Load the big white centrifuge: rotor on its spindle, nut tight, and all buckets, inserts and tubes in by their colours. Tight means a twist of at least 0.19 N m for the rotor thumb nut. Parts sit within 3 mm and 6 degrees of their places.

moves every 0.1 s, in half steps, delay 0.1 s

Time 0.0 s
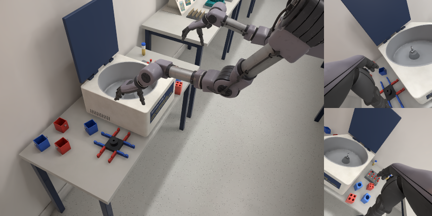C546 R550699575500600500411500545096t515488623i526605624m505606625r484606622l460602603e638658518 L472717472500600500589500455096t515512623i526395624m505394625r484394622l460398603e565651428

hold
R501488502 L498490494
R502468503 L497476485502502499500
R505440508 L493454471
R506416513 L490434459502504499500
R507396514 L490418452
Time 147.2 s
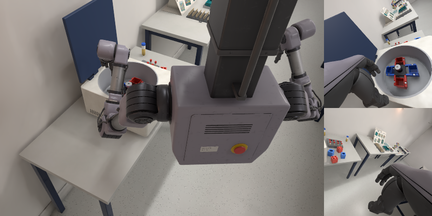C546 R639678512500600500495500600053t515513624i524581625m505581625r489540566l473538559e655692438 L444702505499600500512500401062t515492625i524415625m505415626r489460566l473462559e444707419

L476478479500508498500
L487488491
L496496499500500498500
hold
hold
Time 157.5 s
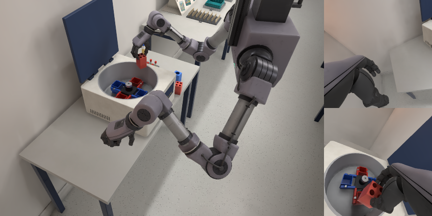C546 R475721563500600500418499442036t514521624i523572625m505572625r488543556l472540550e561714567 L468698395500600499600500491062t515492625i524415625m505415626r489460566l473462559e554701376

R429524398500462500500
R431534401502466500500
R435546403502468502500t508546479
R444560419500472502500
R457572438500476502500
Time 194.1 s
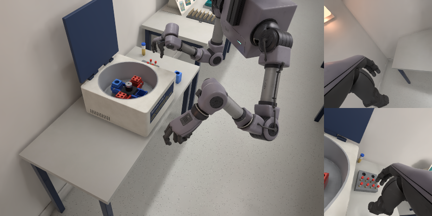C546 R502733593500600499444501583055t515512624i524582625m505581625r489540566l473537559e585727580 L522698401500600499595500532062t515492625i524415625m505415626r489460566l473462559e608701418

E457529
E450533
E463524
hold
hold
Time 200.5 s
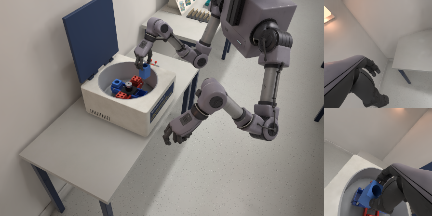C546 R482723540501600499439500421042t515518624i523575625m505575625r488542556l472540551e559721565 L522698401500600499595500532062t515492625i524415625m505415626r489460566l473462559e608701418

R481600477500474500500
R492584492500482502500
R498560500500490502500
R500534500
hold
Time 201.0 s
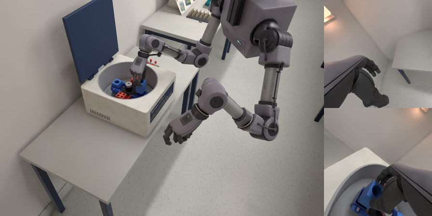C546 R478744535500600500456500410042t515518624i523575625m505575625r488542556l472540551e560723568 L522698401500600499595500532062t515492625i524415625m505415626r489460566l473462559e608701418

R500502502500500500500
hold
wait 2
R500502500
R500504500500500498500
R500506498
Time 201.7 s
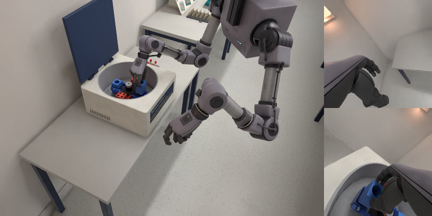C546 R478744536500600500456500410042t515518624i523575625m505575625r488542556l472540551e560723569 L522698401500600499595500532062t515492625i524415625m505415626r489460566l473462559e608701418

R500506498499500498500
R502508500
R501508502
R500510500
R498512500
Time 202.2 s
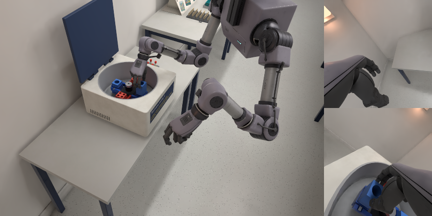C546 R478746536502600499456500410042t515518624i523575625m505575625r488542556l472540551e561723570 L522698401500600499595500532062t515492625i524415625m505415626r489460566l473462559e608701418

R500510500
R500500500
hold
hold
R500500500
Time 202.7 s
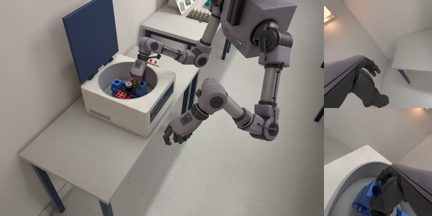C546 R478747535502600500456500410042t515518624i523575625m505575625r488542556l472540551e561723570 L522698401500600499595500532062t515492625i524415625m505415626r489460566l473462559e608701418

hold
hold
R500502500
R504512499500502500500
R510522501502502500500
R512532503
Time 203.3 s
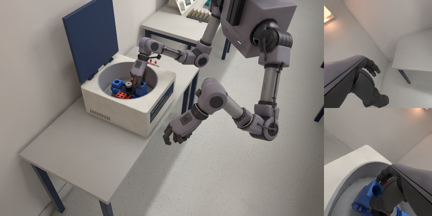C546 R478747535501600499455500411042t515519624i523575625m505575625r488542556l472540551e561723569 L522698401500600499595500532062t515492625i524415625m505415626r489460566l473462559e608701418

R509542504
R509546504
R511550505t505547480r500501500
R514554503
R511554505
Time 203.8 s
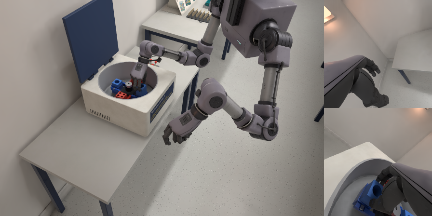C546 R478752536500600500455500411042t514519624i523575625m505575625r488543556l472540551e564724570 L522698401500600499595500532062t515492625i524415625m505415626r489460566l473462559e608701418

R511554505
R511554505
R511554505
R513554505
R515554506
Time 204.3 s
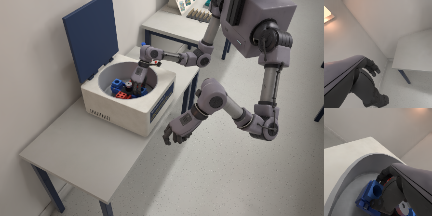C546 R478760536500600499455500411042t513518624i523575625m505575625r488543556l472540551e565724571 L522698401500600499595500532062t515492625i524415625m505415626r489460566l473462559e608701418

R518552509
R518544509
hold
R515536508
R511528505
R507520504
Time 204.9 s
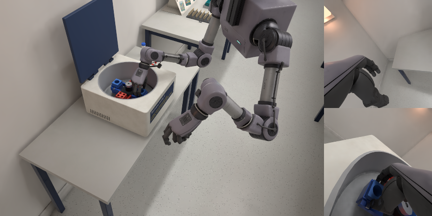C546 R478761536500600499455499411042t513519624i523575625m505575624r488543556l472540551e566724572 L521698401500600499595500532062t515492625i524415625m505415626r489460566l473462559e608701418

R505514503
R502506500
R500502500
R500502500
hold
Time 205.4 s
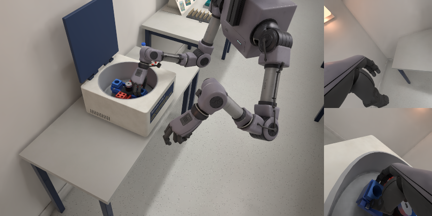C546 R478761535501600500455500411042t513518624i523575625m505575624r488543556l472540551e564724571 L522698401500600499595500532062t515492625i524415625m505415626r489460566l473462559e608701418

hold
R500500500500500500500
hold
hold
hold
R500502500t504531492i499485497m500485496
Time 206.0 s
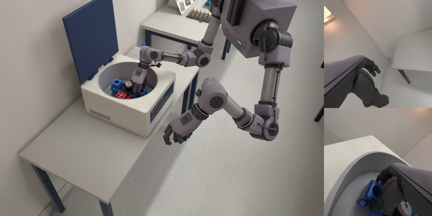C546 R478761535501600500455500411042t513518624i523575625m505575625r488543556l472540551e564724571 L522698401500600499595500532062t515492625i524415625m505415626r489460566l473462559e608701418

R500504500t501505500i500497500m500497500
Rt500499500i500501500m500501500
R502504500502498499500
R501504502t500501500i500501500m500501500
R500498500t500500499i500501500m500501500
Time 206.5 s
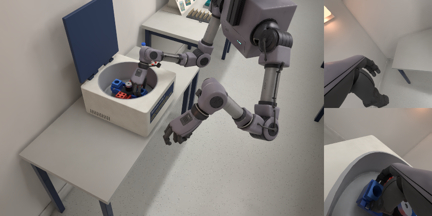C546 R478761535502600500456501410047t513515624i523577625m505577625r488543556l472540551e564724571 L522698401500600499595500532062t515492625i524415625m505415626r489460566l473462559e608701418

R500482500t500497499i500504500m500504500
R499462504500502500500t501492500i501508500m500508500r500498504l500499503
R493440519500508500500t502491500i501509500m500510500r500499505l500499504
R488426538500516500500t502495501i501505500m500506500r500499505l500499506
R484434570500520500500t501500500i500501500m500501500r500499505l500499505
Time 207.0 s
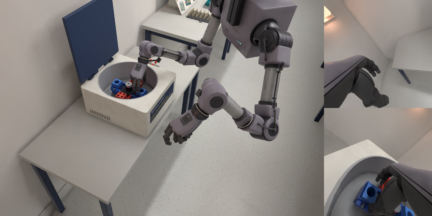C546 R477749540501600500450501413064t515507624i524586625m505587625r488542561l473539555e562724573 L522698401500600499595500532062t515492625i524415625m505415626r489460566l473462559e608701418

R481448596500524500500i500498500m500498500r500499504l500499504
R481464613500526500500t500502500r500498504l500499503
R483476615500528500500i500499500m500498500
R484484618500530500500
R482490619500532500500
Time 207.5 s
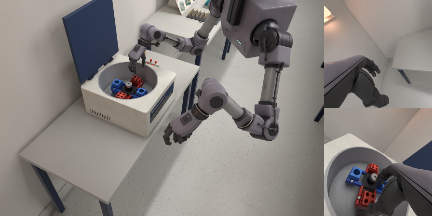C546 R472739569501600500430501429060t515509624i524584625m505584625r489540566l473538559e559720609 L522698401500600499595500532062t515492625i524415625m505415626r489460566l473462559e608701418

R476498616500532500500
R473502615500532500500
R465508611500532500500
R460512609500532500500
R448518606501532502500
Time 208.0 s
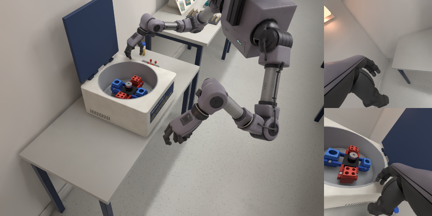C546 R464740601502600500411501454060t515509624i524584625m505584625r489540566l473538559e560703641 L522698401500600499595500532062t515492625i524415625m505415626r489460566l473462559e608701418

R439524600501532502500
R430530587500530502500
R421536575501528502500
R412546562502528500500
R408556546502526500500
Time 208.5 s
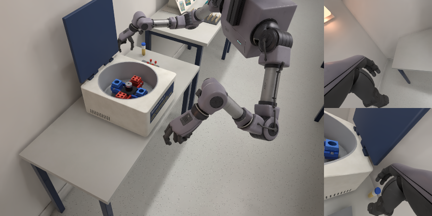C546 R446747623501600499402501478060t515509624i524584625m505584625r489540566l473538559e552701639 L522698401500600499595500532062t515492625i524415625m505415626r489460566l473462559e608701418

R418562529502522500500
R437568513502516500500
R465560499504510501500
R485548494
R496528493
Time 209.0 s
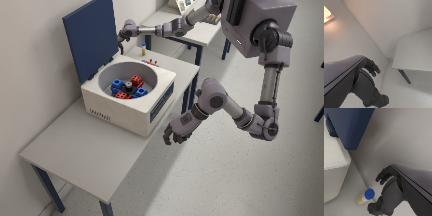C546 R430763629501600499400501494060t515509624i524584625m505584625r489540566l473538559e533703619 L522698401500600499595500532062t515492625i524415625m505415626r489460566l473462559e608701418

R499510496
hold
hold
hold
hold
R500510500t500502500i500498500m500498500
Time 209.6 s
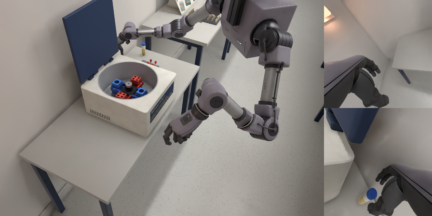C546 R429765629501600500400501494060t515509624i524584625m505584625r489540566l473538559e532703616 L522698401500600499595500532062t515492625i524415625m505415626r489460566l473462559e608701418

R500520500500500502500t500505500i500495500m500495500
R498524500t500505500
R500524500t500505500i500495500m500495500
R500520500t500504500i500495500m500495500
R500514500t500504500i500495500m500495500
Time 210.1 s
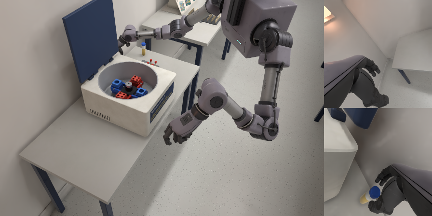C546 R429771629500600500400500494047t515515624i523578625m505578625r489540566l473538559e530703614 L522698401500600499595500532062t515492625i524415625m505415626r489460566l473462559e608701418

Rt500504500i500495500m500495500
Rt500504500i500495500m500495500
R500500500i500495500m500495500
Rt500503500i500495500m500496500
Rt500503500i500495500m500496500
